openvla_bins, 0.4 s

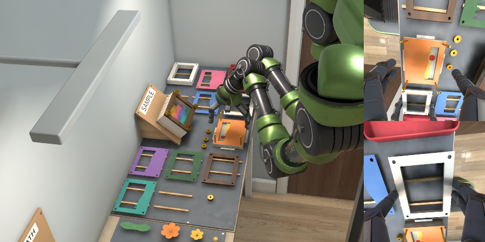R 228 -71 1794, 8 77 63, 97 9 -22, 104, tips 0 -61 146, 12 61 147, -12 61 147. L 169 1 1625, 8 77 64, -97 -8 22, 113, tips 0 66 146, 12 -64 147, -12 -64 147. Base. Camera 1128, -8 -77 -63

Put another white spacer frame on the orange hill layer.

121 101 93 128 128 128 181 128 128 128 128 128 128 128 128 128 98 169 80 128 128 128 228 128 128 128 128 128 128 128 128 128 128 128 128
